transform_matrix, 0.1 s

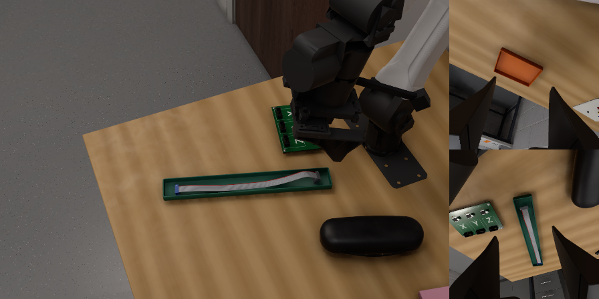R 190 -263 911, 21 -7 -97, 30 95 0, 75. L 347 301 922, 35 -3 -94, -28 95 -13, 75. Camera 557 235 1610, -22 -60 -77, -93 37 -2
right matrix: -0.930 0.299 0.215 0.190 0.290 0.954 -0.071 -0.263 -0.226 -0.004 -0.974 0.911; gripper: 0.075
left matrix: -0.892 -0.283 0.352 0.347 -0.312 0.950 -0.027 0.301 -0.326 -0.134 -0.936 0.922; gripper: 0.075

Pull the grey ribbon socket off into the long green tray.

right matrix: -0.933 0.300 0.201 0.183 0.291 0.954 -0.070 -0.263 -0.213 -0.007 -0.977 0.924
left matrix: -0.892 -0.283 0.352 0.347 -0.312 0.950 -0.027 0.301 -0.327 -0.134 -0.936 0.922
